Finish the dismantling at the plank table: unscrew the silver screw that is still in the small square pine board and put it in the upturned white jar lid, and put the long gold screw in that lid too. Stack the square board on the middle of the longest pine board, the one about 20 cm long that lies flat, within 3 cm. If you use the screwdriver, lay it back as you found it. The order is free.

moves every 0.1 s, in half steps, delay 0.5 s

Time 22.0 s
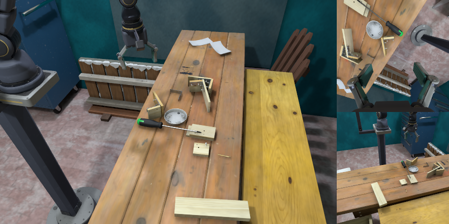C541 R471607439502600504405503468096e418498424

hold
R499502498
R493506495498494504500
R481516488491484508500
R470526480485476513500
R460534470481468520500
R451540459475458526500
R442542448471448530500e531522514
R441538437467440535500e536526514
R444532426464434541500e538532522
R449524419461426545500e539538528
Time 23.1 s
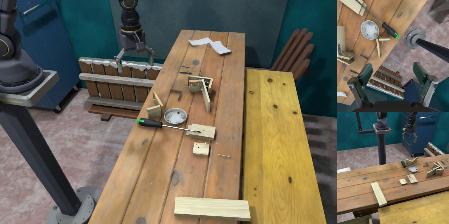C541 R467610437496600498410495458096e420499425

R461514416460422551500e540542530
R477506416459418553500e541548532
R495500420458414556500e540552534
R515496434457410557500e537556536
R531496450455410558500e535560537
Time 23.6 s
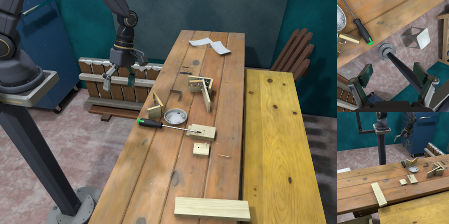C541 R452620421475589463449455426096e429506430

R546500471457410557500e532562539
R555506491457410554500e526562538
R556516514460412551500e522564538
R554526534465416548500e518562536
R547534549468420544500e513560531
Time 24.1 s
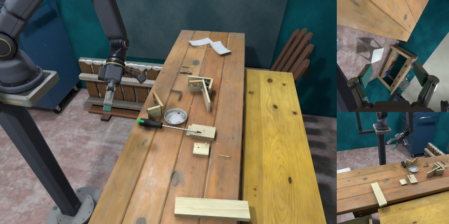C541 R448622399488554417540426446096e440519438

R537540560471424537500e510560529
R524544567477428532500e508556526
R511544567482436529500e504550523
R502542564486444524500e502544520
R496538558489452520500e502540515
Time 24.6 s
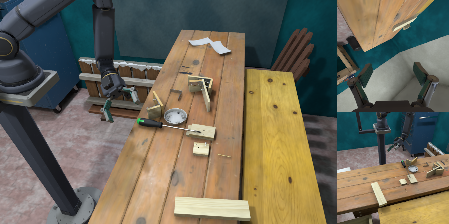C541 R462625399543527414585456529096e448536448

R491532549493460516500e500534512
R490526538495470512500e501526509
R490518527497480506500e500518507
R495510515498488504500e499510503
R499504505
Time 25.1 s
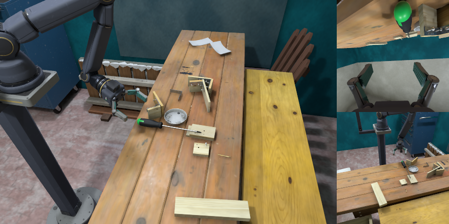C541 R468637416581531450555491583096e449551455

hold
hold
hold
hold
hold
